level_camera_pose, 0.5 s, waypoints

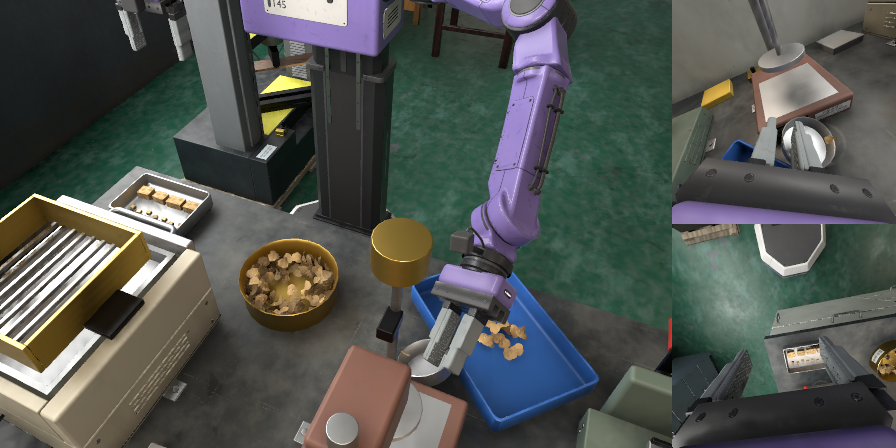R -325 422 892, 0 100 0, 91 0 -42, 94. L 125 608 364, -47 43 -77, -63 45 64, 23. Camera 668, -2 70 71, 100 3 0
R419605473500600500591500458094 L531652341453543423437545564023

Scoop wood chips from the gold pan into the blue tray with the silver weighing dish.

L531654339453543423437545564023
